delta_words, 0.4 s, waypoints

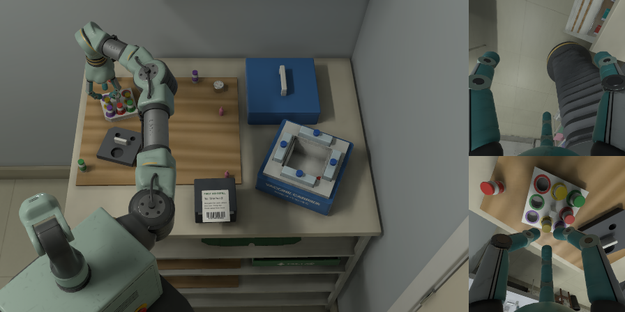R -354 1431 1137, 0 100 0, 17 0 -98, 25, tips 0 -20 147, 17 10 147, -18 10 147. L -625 1277 646, 0 100 0, 67 0 74, 142, tips 0 82 147, 71 -41 147, -71 -41 147. Base. Camera 2362, 3 84 54, 100 -4 0

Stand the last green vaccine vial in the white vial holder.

R up 4 tipaway 0 open 1t500500500i500500500m500500500 L right 0 tipaway 0 B500500500
